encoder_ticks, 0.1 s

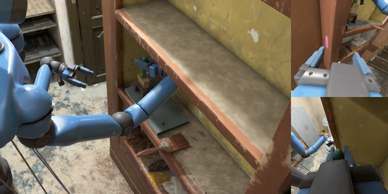R joints -10 54 62 86 -105 -65, 606 99 1376, -37 91 -17, 93 37 0, 29. L joints 55 -5 119 80 -102 -69, 417 327 1162, 72 -65 -24, -67 -75 0, 94. Torso joints 827. Base. Camera 54 -920 2235, 37 63 -68, 88 -47 4
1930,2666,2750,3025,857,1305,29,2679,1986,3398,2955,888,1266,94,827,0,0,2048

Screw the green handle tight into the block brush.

1933,2560,2964,2946,996,1433,0,2679,1987,3397,2954,888,1266,94,826,0,0,2048
